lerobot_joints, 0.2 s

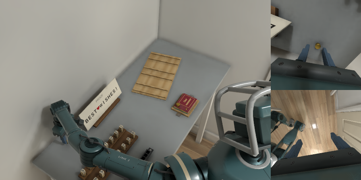R joints -7 124 2 132 -67 64 2, 314 -325 142, 0 0 -100, 61 -79 0, 95. L joints 87 52 -101 39 -81 80 -145, 539 550 31, -1 1 -100, -75 66 1, 42. Torso joints 351. Base. Camera -297 473 1155, 66 -21 -72, -30 -95 0
{"right_j1.pos": -7.5, "right_j2.pos": 123.7, "right_j3.pos": 2.4, "right_j4.pos": 132.1, "right_j5.pos": -67.4, "right_j6.pos": 63.7, "right_j7.pos": 1.8, "right_grip.pos": 87, "left_j1.pos": 86.6, "left_j2.pos": 51.5, "left_j3.pos": -101.5, "left_j4.pos": 38.6, "left_j5.pos": -80.7, "left_j6.pos": 80.0, "left_j7.pos": -144.7, "left_grip.pos": 38, "t1.pos": 351.1, "forward.pos": 0.0, "left.pos": 0.0, "turn_left.pos": 0.0}

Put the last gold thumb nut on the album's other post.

{"right_j1.pos": -7.5, "right_j2.pos": 123.7, "right_j3.pos": 2.4, "right_j4.pos": 132.1, "right_j5.pos": -67.4, "right_j6.pos": 63.7, "right_j7.pos": 1.8, "right_grip.pos": 87, "left_j1.pos": 86.2, "left_j2.pos": 53.1, "left_j3.pos": -101.4, "left_j4.pos": 41.1, "left_j5.pos": -80.8, "left_j6.pos": 79.4, "left_j7.pos": -144.6, "left_grip.pos": 38, "t1.pos": 351.1, "forward.pos": 0.0, "left.pos": -0.2, "turn_left.pos": 0.0}
